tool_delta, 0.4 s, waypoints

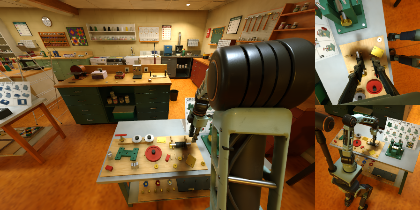R 215 507 437, 0 100 0, 11 0 -99, 32. Base. Camera 679, 0 54 84, 100 0 0

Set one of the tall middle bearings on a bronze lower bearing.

R356524530500499497500 B500500500
